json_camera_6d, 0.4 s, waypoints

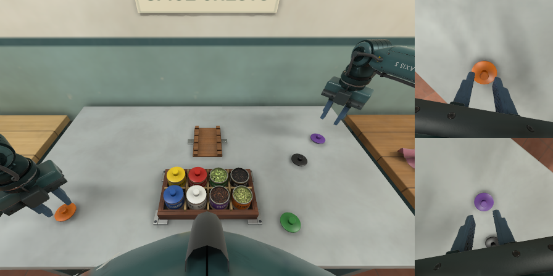R 405 -66 617, 0 69 72, 71 51 -49, 32. L -376 169 470, 1 70 72, 71 -51 49, 32. Base. Head 0 46. Camera 501, 0 -70 -72
{"right": {"position": [0.405, -0.066, 0.617], "rotation": [0.704, -0.510, 0.494, 0.710, 0.507, -0.488], "gripper": 0.032}, "left": {"position": [-0.376, 0.169, 0.470], "rotation": [-0.709, -0.501, 0.496, 0.705, -0.512, 0.491], "gripper": 0.032}, "base": [0.000, 0.000, 0.000], "head": [-0.001, 0.801]}

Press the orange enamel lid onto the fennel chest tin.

{"right": {"position": [0.405, -0.066, 0.617], "rotation": [0.704, -0.510, 0.494, 0.710, 0.507, -0.489], "gripper": 0.032}, "left": {"position": [-0.376, 0.184, 0.486], "rotation": [-0.709, -0.501, 0.496, 0.705, -0.512, 0.490], "gripper": 0.032}, "base": [0.000, 0.000, 0.000], "head": [-0.001, 0.801]}
